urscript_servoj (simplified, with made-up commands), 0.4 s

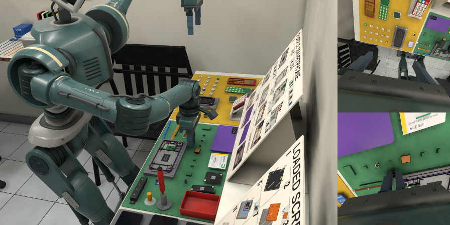R joints 81 13 -100 91 -100 78 -99, 424 8 15, 1 0 -100, -1 -100 0, 10. L joints -12 122 30 110 125 -92 33, 365 337 320, 0 0 -100, 0 -100 0, 110. Torso joints 367. Base. Camera 698 -992 759, -28 81 -51, 95 29 -7
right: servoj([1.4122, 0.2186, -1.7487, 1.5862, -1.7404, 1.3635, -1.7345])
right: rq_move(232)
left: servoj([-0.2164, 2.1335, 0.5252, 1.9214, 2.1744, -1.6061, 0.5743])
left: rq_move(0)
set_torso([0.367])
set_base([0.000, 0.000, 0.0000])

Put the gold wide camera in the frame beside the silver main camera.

right: servoj([1.4437, 0.2392, -1.7279, 1.6262, -1.7148, 1.3922, -1.7241])
right: rq_move(237)
